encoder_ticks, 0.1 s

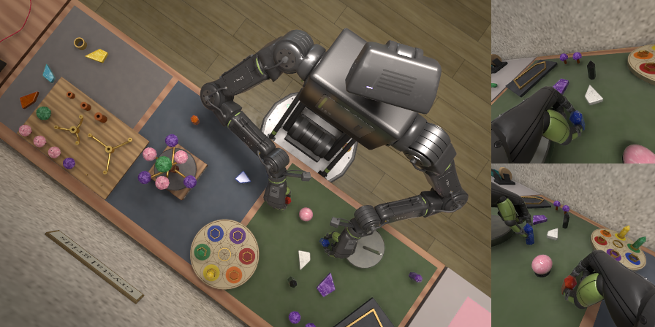R joints 39 30 -74 120 20 -65 75, 366 37 52, -11 37 -92, 96 29 0, 11, tips 15 27 124, 16 62 126, 6 43 70, -10 40 62, -21 39 56. L joints -3 46 -22 130 10 -74 84, 404 240 53, 19 -31 -93, -84 -54 0, 10, tips 15 -28 124, 15 -63 125, 6 -43 71, -10 -40 63, -21 -40 56. Torso joints 453. Base. Camera 444 -89 1452, -7 -5 -100, -59 81 0
2495,2393,1200,3412,2275,1312,2897,11,15,27,124,16,62,126,6,43,70,-10,40,62,-21,39,56,2016,2569,1797,3528,2157,1203,2998,10,15,-28,124,15,-63,125,6,-43,71,-10,-40,63,-21,-40,56,453,0,0,2048

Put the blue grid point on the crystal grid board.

2514,2398,1227,3464,2298,1245,2916,0,16,42,120,18,46,121,6,43,68,-10,40,60,-21,40,55,2077,2552,1790,3552,2188,1135,2978,0,16,-42,120,17,-50,121,6,-43,68,-10,-40,60,-21,-40,55,453,0,0,2048
